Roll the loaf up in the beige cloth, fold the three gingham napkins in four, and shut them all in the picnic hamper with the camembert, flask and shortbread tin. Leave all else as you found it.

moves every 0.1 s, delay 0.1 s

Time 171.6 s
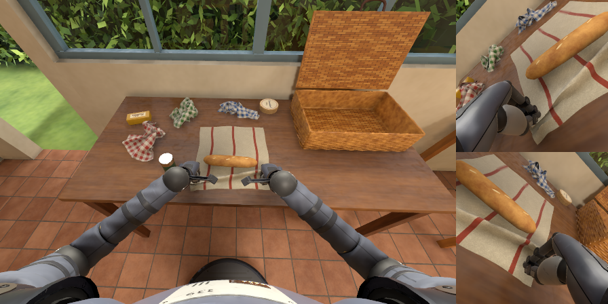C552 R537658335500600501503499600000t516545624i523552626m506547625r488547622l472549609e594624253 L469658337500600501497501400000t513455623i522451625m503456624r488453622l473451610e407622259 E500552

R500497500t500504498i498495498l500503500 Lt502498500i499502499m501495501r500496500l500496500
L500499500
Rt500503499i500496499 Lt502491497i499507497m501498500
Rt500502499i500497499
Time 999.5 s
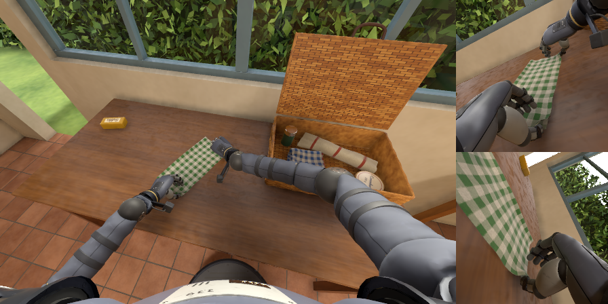C552 R492666381509581558420471553031t515524624i521570626m504570625r487570621l472572609e570601301 L451666330528593522491526404030t515476624i521430626m504431625r487430621l472428609e399619224 E500552

R500498500
R500497500 L500498500
R500496499 L500496500
R500494499 L500494500
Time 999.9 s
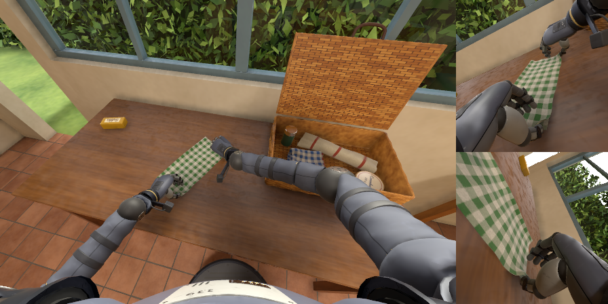C552 R492665381509581557420471553031t515524624i521570626m504570625r487570621l472572609e570601301 L451665330528593522491525404030t515476624i521430626m504431625r487430621l472428609e399619224 E500552

R500491500 L500491500
R500487500e505490507 L500487500
R500483500 L500483500
R500480500 L501480500
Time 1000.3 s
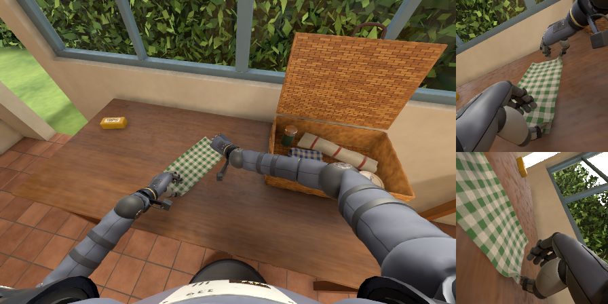C552 R492660381508581558420471553031t515524624i521570626m504570625r487570621l472572609e572598303 L451660330528593522491526404030t515476624i521430626m504431625r487430621l472428609e398618225 E500552

R500479500 L501478500
R500477500 L500477500
R500477500 L500477500
R500478500 L500478500
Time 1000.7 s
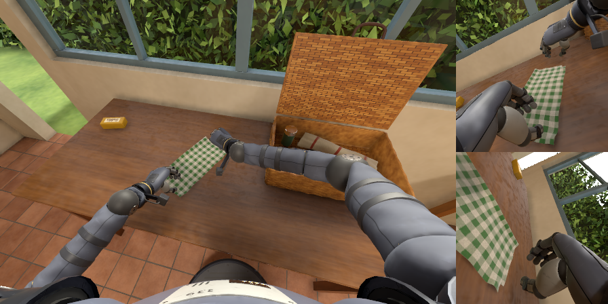C552 R492651381508581558420471553030t515524624i521569626m504570625r487570621l472572609e575593306 L451651330528593522491526404030t515476624i521430626m504431625r487430621l472428609e395617226 E500552

R500480500 L500480500
R500486500 L500486500
R500493500 L500494500
hold
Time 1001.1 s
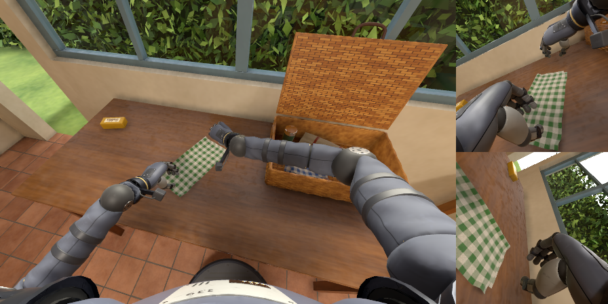C552 R492644381509581558420471553030t515524624i521570626m504570625r487570621l472572609e578589307 L451644330528593522491526404030t515476624i521430626m504431625r487430621l472428609e393615227 E500552

hold
hold
R498501496498506504500t500492500i500508500m500508500r500508500l500508500e497504499 L500501507499503501500t500508500i500492499m500492500r500492500l500492500
R496501492496511507500t500484500i500516500m500516500r500513501l500517500 L499501515498506501500t500517500i500484499m500483500r500487501l500483500
R494501491495513508500t500477500i500523500m500521500r500521500l500519499 L498501518498507501500t500523500i500477500m500478501r500479500l500481498
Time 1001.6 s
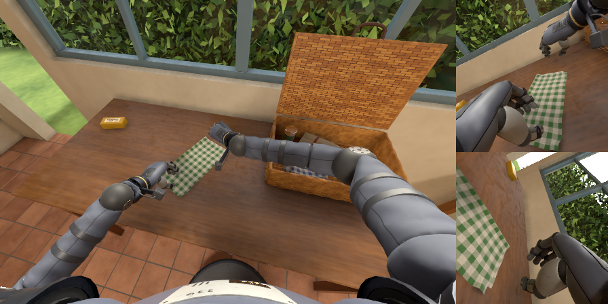C552 R492644381509582556423470556034t515523624i521571626m504572625r487572621l472574609e577589308 L451644331528594521489525404033t515477624i521429626m504429625r487428622l472426609e392615229 E500552

R494501492495513508500t500477500i500522500m500524500r500522501l500519495 L497501518498507501500t501523500i500478501m500476500r501480500l501481495
R494501490496513509500t500483500r500519499 L498501517498507501500t500517500r500484499
R495501490496513509500i500508499l500508496 L498501517498507501500i500493499r500489499l500493497
R495501491496513508500 L498501517498507501500r500494500l500497498
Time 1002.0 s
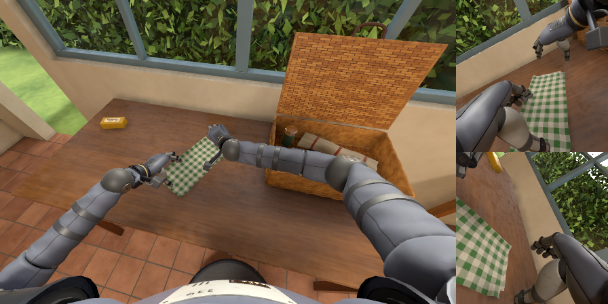C552 R490644377508587549437466570084t515498625i521597626m504597626r487596623l472596607e574595305 L450644337528595516480522404085t515502625i521402626m504403626r488406622l472404606e388611240 E500552

R495501491495513508500t500499500 L498500518499507501500m500499500
R494502490495513508500 L498501518499506501500
R495501491496513508500e489508496 L498501517498506501500
R495501490496513508500 L499501517498507501500
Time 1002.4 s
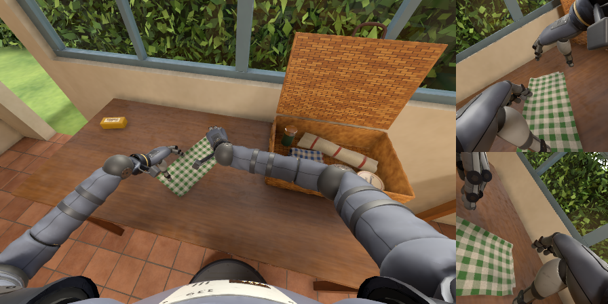C552 R487645372505591541459465584095t515492624i521602625m504601626r487602621l472601604e570600302 L449645346528596510469519407095t515508624i521399625m504398625r488398622l473402605e387608250 E500552

R496501491495513507500 L499501517498507501500
R495502490495513508500 L499501517498507501500
R495501491495513508500 L498501517498507501500
R495501490495513508500 L498501517498507502500
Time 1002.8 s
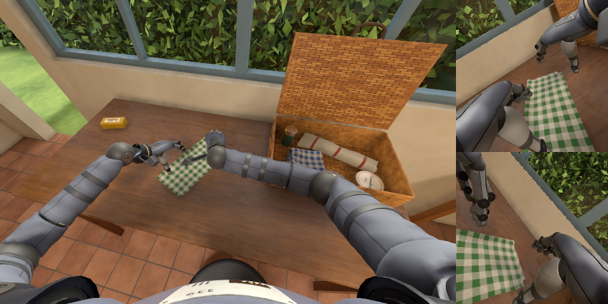C552 R485646368502594534480467592095t515492624i521602625m504601626r487602621l472601604e566604300 L448646353527596504459515410095t515508624i521399625m504398625r488398622l473402606e388606259 E500552

R495501491496513508500 L498501517498507501500
R495501490496513508500 L498501517498507501500
R496502491495513508500 L498501518498507502500
R495501491495513508500e488505496 L499501518498507502500
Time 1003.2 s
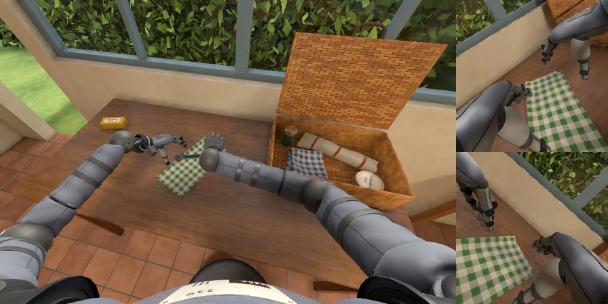C552 R483646363496596527503473596095t515492624i521602625m504601626r487602621l472601604e560608297 L447646360525597498449511415095t515508624i521399625m504398625r488398622l473402606e391605268 E500552

R495502490495513508500 L499501517498507501500
R495501490496513508500 L498501517499506501500
R496501490496513507500 L498502517499506501500
R495501490495513508500 L498502517498507502500
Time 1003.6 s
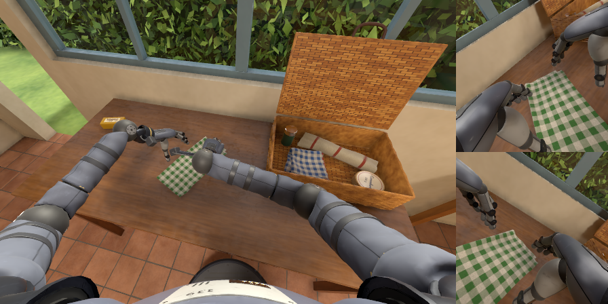C552 R480647359488597522524482595095t515492624i521602625m504601626r487602621l472601604e555611294 L447647368523597492440508420095t515508624i521399625m504398625r488398622l473402606e396604278 E500552

R495502491495513508500 L499501517498507502500
R496502491496513508500e492501498 L499501518498507501500
R496503491496512507500e495496503 L499502516498507501500
R494508497497507505500e496493506 L503508507
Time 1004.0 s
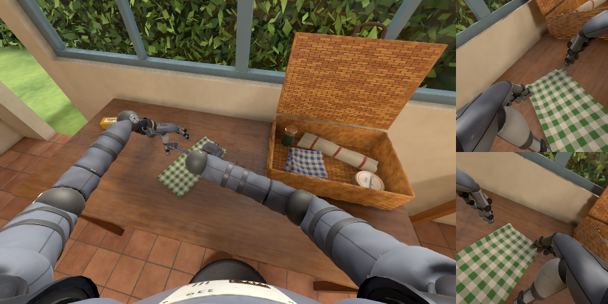C552 R478648354481596518544492589095t515492624i521602625m504601626r487602621l472601604e551613291 L446648375520597487432504427095t515508624i521399625m504398625r488398622l473402606e403600288 E500552

R492515503e495492508 L506515498
R492519505e494491509 L507519493
R492519506e493491508 L508519493
R492519506e492491508 L508520493
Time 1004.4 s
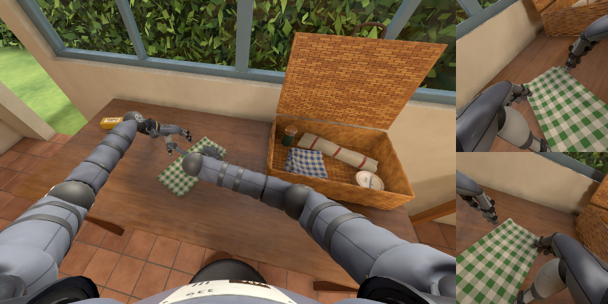C552 R475653355478596517550497587095t515492624i521602625m504601626r487602621l472601604e548610294 L447653376519597485429503429095t515508624i521399625m504398625r488398622l473402606e407601290 E500552

R493518506e491491507 L508519494
R496516504e493494504 L505517496
R499514501e496497502 L502515499
R500513500e498498501 L500514499
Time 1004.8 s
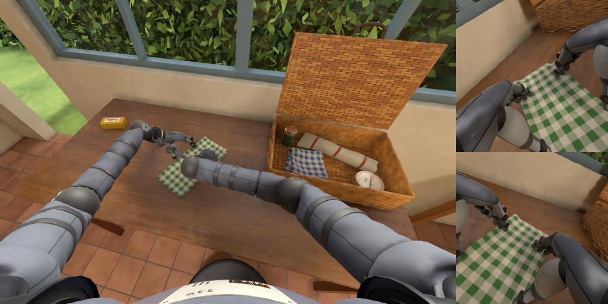C552 R472661357478596517550496587095t515492624i521602625m504601626r487602621l472601604e545606297 L451661373519597486430503429095t515508624i521399625m504398625r488398622l473402606e409604288 E500552

R500512500e498498501 L500512500
R500508500e499499501 L500508500
hold
hold
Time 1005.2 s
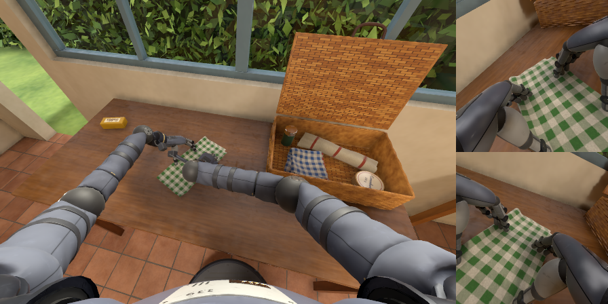C552 R472666357478596517550497587095t515492624i521602625m504601626r487602621l472601604e544605297 L451666373519597485430503429095t515508624i521399625m504398625r488398622l473402606e411605289 E500552

hold
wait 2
R500502500 L500501500
R500503500 L500503500
R500503499 L501503500
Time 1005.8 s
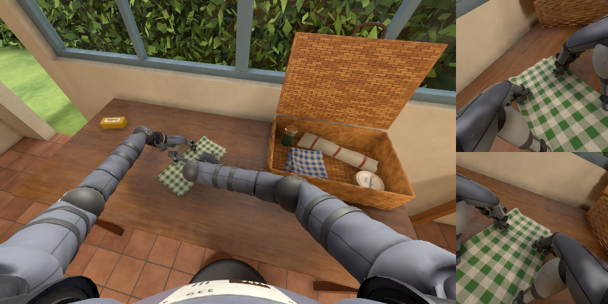C552 R472666357478596517550497587095t515492624i521602625m504601626r487602621l472601604e544605297 L450666373519597486430503429095t515508624i521399625m504398625r488398622l473402606e411605289 E500552

R500503500 L501503500
R500503500 L500503500
R500503500 L500502500
L500502500
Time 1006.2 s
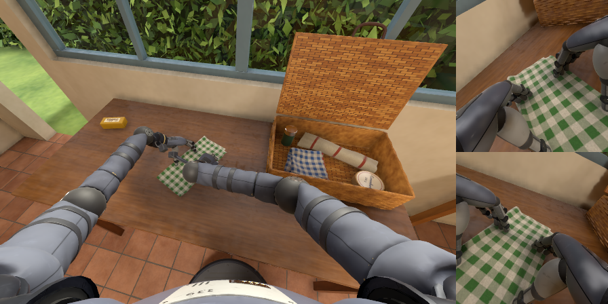C552 R472667357478596517550496587095t515492624i521602625m504602625r487602621l472601604e543606297 L451668373519597486430503429095t515508624i521399625m504398625r488398622l473402606e412606289 E500552

R501503500
L500502500
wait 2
Rt500505500i500495500m500495500r500494500 Lt500495500i500506500m500505500r500504500l499506503
hold
Rt500506500i500495500m500495500r500494500 Lt500495500i500505500m500505500r500504500
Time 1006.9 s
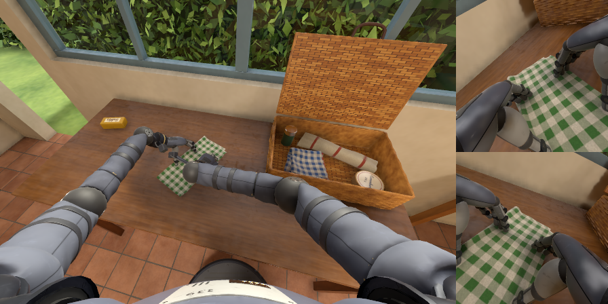C552 R472668357478596517550496587095t515492624i521601625m504602625r487602621l472601604e543606297 L451668374519597486430503429094t515508624i521399625m504398625r488398622l473402606e412606289 E500552

Rt499506500i500495500m500495500r500494500 Lt500494500i500505500m500506500r500505500l500505501
Rt499507500i500495500m500494500r500494500 Lt500494500i500505500l500505501
Rt499507500i500495500m500494500r500494501l500503499 Lt500493500i500505500m500506500r500505500l500504500
Rt499507500i500495500m500494500r500494501 Lt500493500i500505500m500506500r499505500
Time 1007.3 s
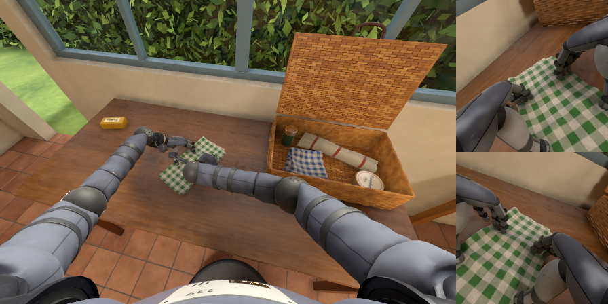C552 R472668357478596517550496587081t516498624i521593625m504596625r488594621l472601604e543606297 L451668374519597486430503429080t515501624i521408625m504405625r488404622l473414610e412606289 E500552

Rt499507500i500495500m500495500r500494500 Lt500493500i500505500r499505500
Rt499507501i500495500m500495501 Lt499493500i500505500m500505500r500505500l499497498
Rt500507501i500495500m500495501r500495500 Lt499493500i500505500m500505500r500506500l499497498
Ri500495500m499495500r500494501 Lt499493500i500505500m500505500r500506500l499497498
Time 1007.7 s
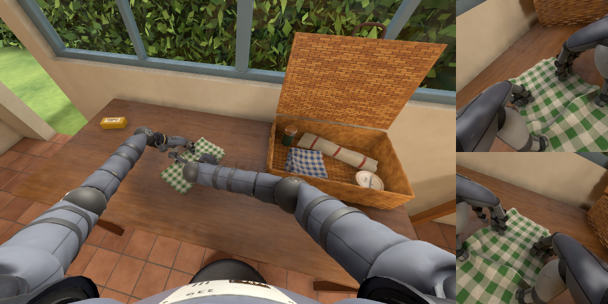C552 R472668357478596517550496587069t515504624i521586625m505590625r488589621l472604602e543606297 L451668374519597486430503429067t516495624i521415625m504411625r488409621l473417611e412606289 E500552

Ri500495500m499495500r500494500 Lt500494500i500505500m500505500r500506500l499492498
Ri500495500m499495500 Lt500495500i500505500m499505500r500505500
Ri500495500m500495500r499495500 Lt500495500i500505500m499505500r500505500
Rt499503500i500495500m500495500r499495500 Lt500495500i500505500m500505500r499505500
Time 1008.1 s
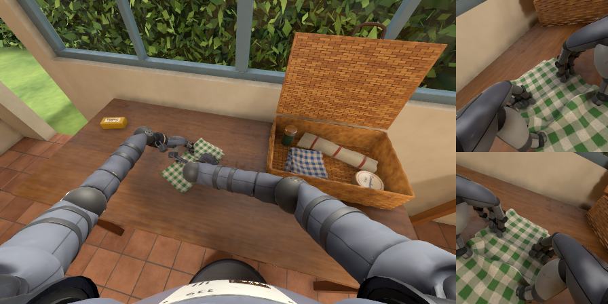C552 R472667357478596517550496587059t516508625i521580625m504585625r488583621l472604602e543606297 L451668374519597486430503429055t515488624i521421625m504417625r488415621l473412609e412606289 E500552

Ri500495500m500495500r500495500 Lt500496500i500505500m500505500r499505500
Ri500495500m500495500r500495500 Lt500496500i500505500m500504500r500505500
Rt499503500i500495500m500495500r500495500 Li500505500m500504500r500505500
Ri500495500m500495500r500495500 Lt499497500i500505500m500504500r500505500
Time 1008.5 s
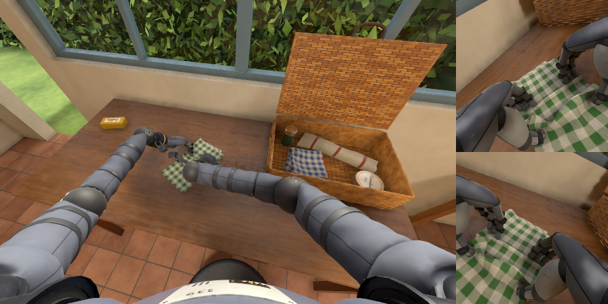C552 R472667358478596517550496587052t516509625i521574625m504580625r488579621l472604602e543606297 L451668374519597486430504429045t516484624i521427625m504422625r488420621l472409609e412606289 E500552

Rt499503500i500495500m500495500 Lt499497500i500505500m500504500r500505500
Rt499504500i500495500m500495500r500496500 Lt500497500i500505500m500504500
Ri500494500m500495500r500496500 Lt500497500i500505500m500504500r500504500
Rt499504500i500494500m500495500r500496500 Lt500497501i500506500m500504501r499504500
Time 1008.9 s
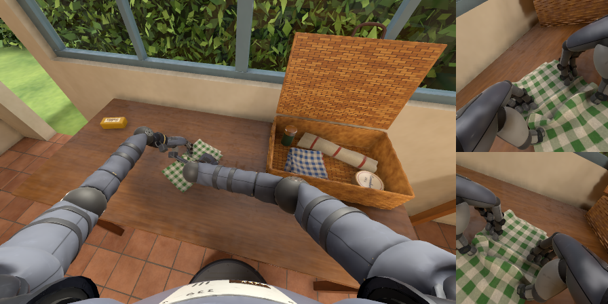C552 R472667358478596517550496587046t516511625i521568626m504575625r488576621l472604602e543606297 L451668374519597486430504429037t515481624i521432626m504426625r488424621l472409609e412606289 E500552

Rt500505500i500494500m500495500r499496500 Lt500497501i500506500m500504501r499504500
Ri500494499m500495500r499496500 Lt500496500i500506500m500504500r500504500
Rt500505499i500494499m500496500r500496500 Lt500494500i500506500m500505500r500504500
Rt499505500i500494500m499495500r500496501 Lt499494500i500506500m500505500r500504500
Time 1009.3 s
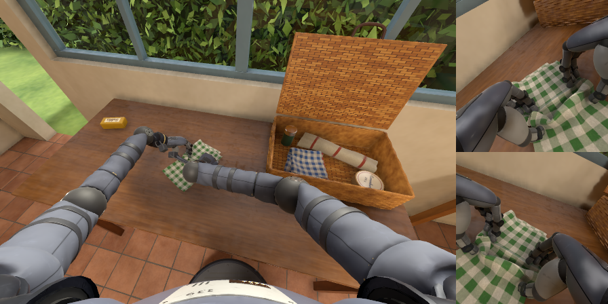C552 R472667358478596517550496587034t516515625i521561626m505568625r488571621l472604602e543606297 L451668374519597486430504429028t516478625i521439626m504431625r487429621l472409609e412606289 E500552

Rt499505500r500496501 Lt499495500i500507500m500505500r500504500
Rt499505500i500495500m500496500r500496500 Lt499494499i500507499m500505500r500504500
R500505499t500505500i500494500m500495500r500495500 Lt500494500i500508499m500505500r500504500
Rt500505500i500494499m500495500r500495500 Li500507498m500505500r500504500
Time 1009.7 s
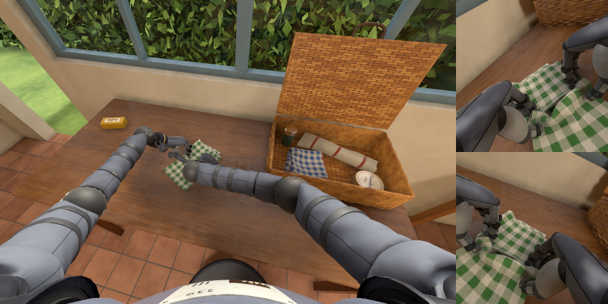C552 R472667358478596517550496587024t515520625i521555626m504563625r488568622l472604602e543606297 L451668374519597486430504429016t515472625i521446626m504436625r488434621l472409609e412606289 E500552

Rt500505500i500493498m500495500r499496500 Lt500495500m500505500r500504501
Rt500505500m500495500r499495500 Lt500493499m500505500r500504500
Rt499505499m500495500 Lt500493499m500505500r500505500
Rt499506500m500495500r500496500 Lt500493499m500505500r500505500
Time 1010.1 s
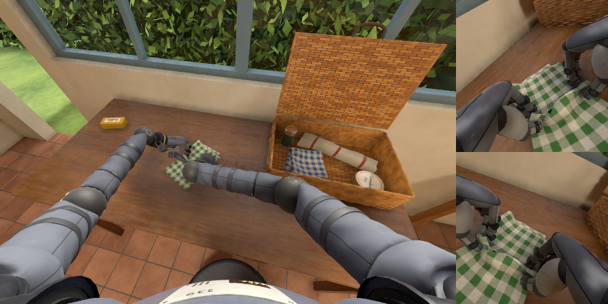C552 R472667358478596517550496587012t516526625i521548625m504557625r488562621l472604602e543606297 L451667374519597486430504429007t515468625i521450625m504442625r488439622l472410609e412606289 E500552

Rm500495500r500496500 Lt500498499m500505500r500505500
Rt500505500m500499500r500496500 Lm499505500r500505500
Rt500507499m500501500r500496500 Lm499506499r500505500
Rt500507498i499500500m500498499r500492500 Li500499500m500506499r500505500
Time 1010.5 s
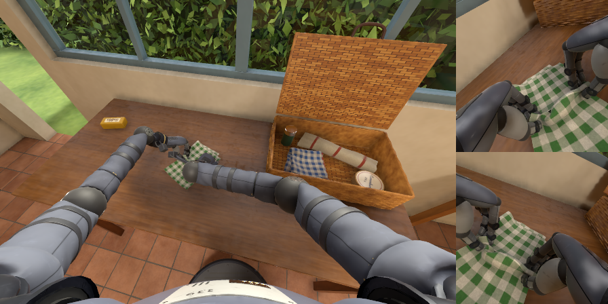C552 R471667358477596517550496587008t515528625i521548625m504554626r487556621l472604602e543606297 L451667374519597486430504429005t515468625i521451625m504447626r488444622l472410609e412606290 E500552

Rt501516495i499495498m500495498r500491500 Lt501493498i500501499m500501499r500507500
Rt502525491i498490495m500493497 Lt502483495i499506498m501503498
Rt502525490i499488494m500493497r500497500l500499500 Lt503474491i498512495m501505497l500501500
Lt503473489i498514494m501506497r500504498
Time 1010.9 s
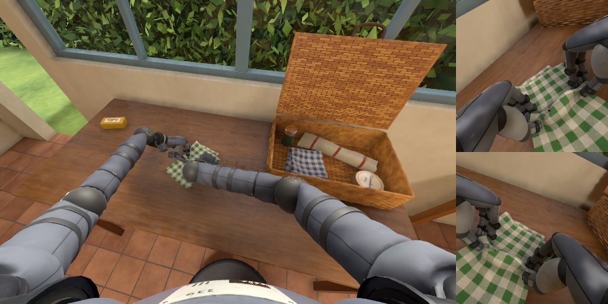C552 R471667358478596517550496587002t516533624i520549625m504552624r487548621l472604602e543606298 L451667374519597486429504429003t515467625i521450625m504450625r488451622l472410609e412606290 E500552

Ll500501500
Ri495489495l500496502 L498505500m500506497l500502501
Rt500523491l500483507 Lt503475490
hold
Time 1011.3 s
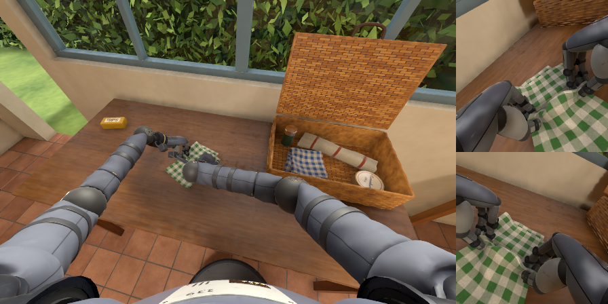C552 R471667358478596517550496587001t518534624i524548625m503552624r487547621l472602603e543606298 L451667374519597486430504429000t515465624i518449626m505450625r487453621l472411609e412606290 E500552

Rt501523491i498487494 Li502516494l501499500
Ri499486494l501496501 Lr501502499
Rm501494498 Lt503474490
hold
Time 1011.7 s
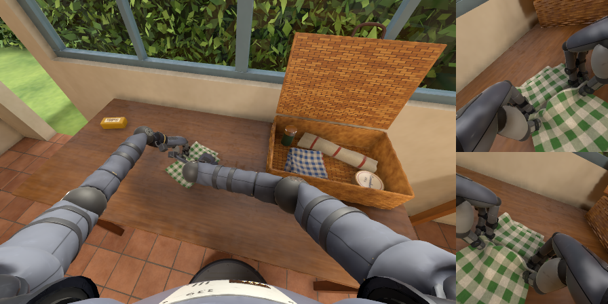C552 R471667358477596517550496587001t516534624i518549625m503552624r487547621l472586609e543606298 L451667374519597486430504429000t515465624i517449625m504451625r488454621l472412610e412606290 E500552

Rt502524491 Lm500506497
Ri500485494m501493497 Lt503474489i503516493
Rt502524490
Rt501525490 Li503517493
Rm501492497
Rt500526490
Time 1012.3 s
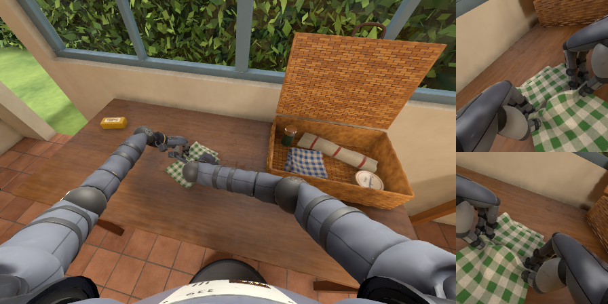C552 R471667358477596517550496587001t518534624i524548625m504552625r487547621l473585609e543606298 L451667374519597486430503429000t515464624i517448626m503451625r488454621l472412610e412606290 E500552

hold
hold
Rm500492496
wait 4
R500505500 L499504500
hold
hold
hold
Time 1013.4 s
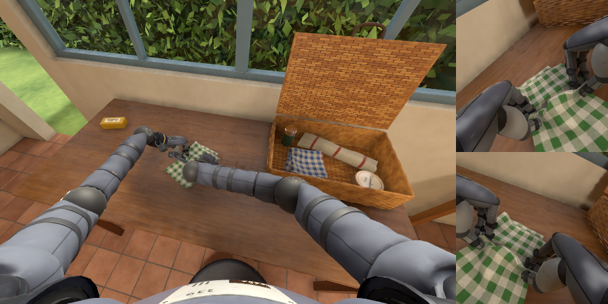C552 R472667358477596517550496587001t518534624i524548625m505551625r487547621l473585609e543606298 L451667374519597486430503429000t516464624i518448626m503451625r488454621l472412610e412606290 E500552

hold
hold
L499503499
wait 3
R500499500t500525490 L499498500499500500500t502475490i501517493
R500493500i495487494 L499492500498501500500t502476490
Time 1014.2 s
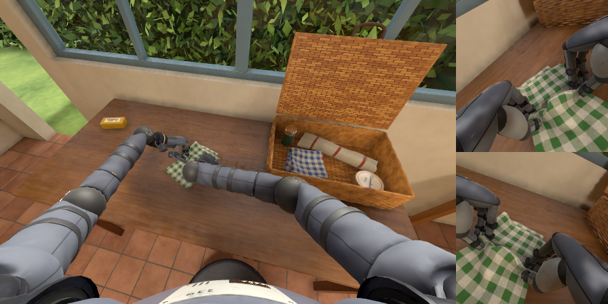C552 R472667357478596517550496587001t518534624i524548625m505551625r487547621l473585609e543606297 L451667374519597486430503429000t516464624i518448626m503451625r488454621l472412610e412606289 E500552

R500488500499500500500t500524491m500492497e504494506 L499487501498501499500t501477491i499516494
R500486500t499517495i496491496m500494498e504490508 L499485500498501499500t500476491
R500485499499500501500t499511497i498493497m499496498l500501500e504490508 L499485500498501499500i494512495
R500485499e504491508 L500486500498501499500
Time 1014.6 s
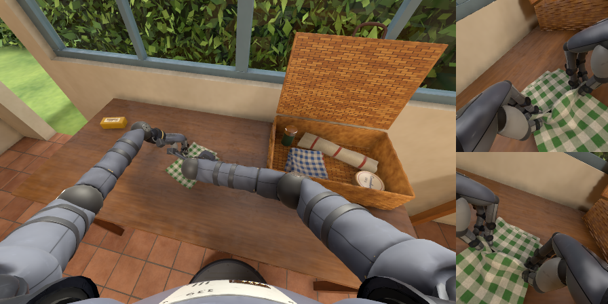C552 R472662357477596516550497587000t517534624i521549625m505551626r487547621l473585609e545604299 L450662373520597482429502430000t517466625i525452625m503450625r488455620l472412610e411604290 E500552

R501485499m500496498e506492507 L500485499i495512495
R502484500500499500500 L501484498499498500500t501476491
R502483499499498500500 L501483498
R502482499499498501500 L501483497499498500500
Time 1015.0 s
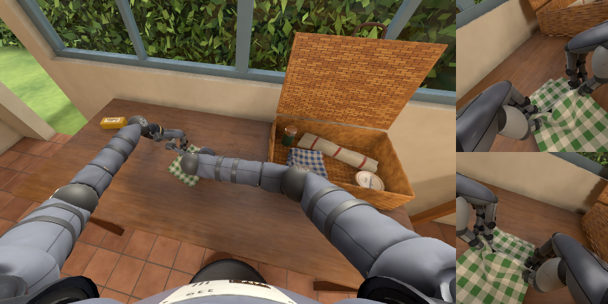C552 R472655356477596515549498587001t517534625i522549625m504551626r487547621l473586609e547600302 L451655373520596481429501429000t516465625i523450625m503450625r488455620l473412610e408602289 E500552

R503482499500498501500 L501482498499498500500
R503483499500498500500 L500483498499498500500
R502483499500498500500 L500482498
R502483499500498501500 L500482498500498500500
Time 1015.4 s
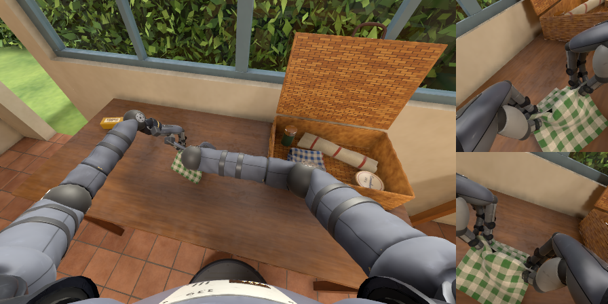C552 R473648356475596514546499589001t517534625i522549625m504551626r487547621l473586609e551598304 L451648372521596480431500427000t516465625i523450625m503450625r488455620l473412610e405601289 E500552

R503483499500498501500 L501483498500498500500
R503483498499498500500e507492506 L501483498499498500500
R502483498499498500500e506491506 L501482498
R503483499500498500500e506492505 L501483498499498500500
